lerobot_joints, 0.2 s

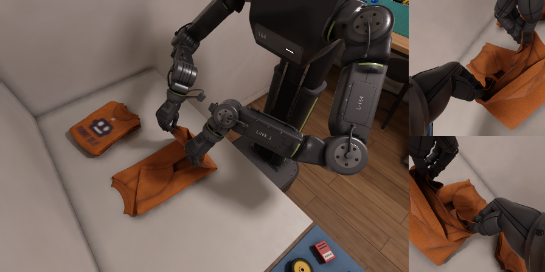R joints 37 30 -54 110 21 -80 46, 507 -75 115, -1 0 -100, 98 21 -1, 0, tips 13 35 105, 18 43 106, 2 38 106, -11 38 102, -24 40 92. L joints 45 33 -65 110 25 -76 54, 507 68 114, 0 0 -100, -97 23 0, 0, tips 12 -29 106, 18 -39 105, 4 -39 106, -11 -38 102, -23 -39 92. Torso joints 765. Base. Camera 721 397 738, -37 -49 -79, -79 61 -1
{"right_j1.pos": 36.5, "right_j2.pos": 29.8, "right_j3.pos": -53.6, "right_j4.pos": 110.5, "right_j5.pos": 21.5, "right_j6.pos": -80.1, "right_j7.pos": 46.2, "right_grip.pos": 0, "right_thumb_x.pos": 13.3, "right_thumb_y.pos": 34.8, "right_thumb_z.pos": 104.8, "right_index_x.pos": 18.1, "right_index_y.pos": 43.1, "right_index_z.pos": 105.8, "right_middle_x.pos": 2.2, "right_middle_y.pos": 38.0, "right_middle_z.pos": 105.6, "right_ring_x.pos": -10.8, "right_ring_y.pos": 38.1, "right_ring_z.pos": 101.7, "right_little_x.pos": -23.6, "right_little_y.pos": 39.8, "right_little_z.pos": 91.6, "left_j1.pos": 45.3, "left_j2.pos": 33.3, "left_j3.pos": -64.9, "left_j4.pos": 109.9, "left_j5.pos": 25.4, "left_j6.pos": -76.1, "left_j7.pos": 53.8, "left_grip.pos": 0, "left_thumb_x.pos": 11.9, "left_thumb_y.pos": -29.3, "left_thumb_z.pos": 105.6, "left_index_x.pos": 17.7, "left_index_y.pos": -39.3, "left_index_z.pos": 104.6, "left_middle_x.pos": 4.2, "left_middle_y.pos": -39.4, "left_middle_z.pos": 106.0, "left_ring_x.pos": -10.8, "left_ring_y.pos": -38.1, "left_ring_z.pos": 101.7, "left_little_x.pos": -22.8, "left_little_y.pos": -39.5, "left_little_z.pos": 91.7, "t1.pos": 764.9, "forward.pos": 0.0, "left.pos": 0.0, "turn_left.pos": 0.0}

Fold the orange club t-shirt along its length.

{"right_j1.pos": 36.4, "right_j2.pos": 29.9, "right_j3.pos": -53.6, "right_j4.pos": 110.7, "right_j5.pos": 21.5, "right_j6.pos": -80.2, "right_j7.pos": 46.2, "right_grip.pos": 1, "right_thumb_x.pos": 16.0, "right_thumb_y.pos": 59.8, "right_thumb_z.pos": 93.0, "right_index_x.pos": 16.0, "right_index_y.pos": 26.9, "right_index_z.pos": 98.8, "right_middle_x.pos": 4.5, "right_middle_y.pos": 31.0, "right_middle_z.pos": 101.7, "right_ring_x.pos": -10.8, "right_ring_y.pos": 38.1, "right_ring_z.pos": 101.7, "right_little_x.pos": -23.5, "right_little_y.pos": 39.7, "right_little_z.pos": 91.6, "left_j1.pos": 45.3, "left_j2.pos": 33.3, "left_j3.pos": -64.9, "left_j4.pos": 110.1, "left_j5.pos": 25.3, "left_j6.pos": -76.2, "left_j7.pos": 53.9, "left_grip.pos": 0, "left_thumb_x.pos": 16.1, "left_thumb_y.pos": -58.3, "left_thumb_z.pos": 92.8, "left_index_x.pos": 15.8, "left_index_y.pos": -25.3, "left_index_z.pos": 97.5, "left_middle_x.pos": 4.0, "left_middle_y.pos": -31.4, "left_middle_z.pos": 101.6, "left_ring_x.pos": -10.8, "left_ring_y.pos": -38.9, "left_ring_z.pos": 101.7, "left_little_x.pos": -22.6, "left_little_y.pos": -39.5, "left_little_z.pos": 91.7, "t1.pos": 764.9, "forward.pos": 46.8, "left.pos": -1.0, "turn_left.pos": 0.0}
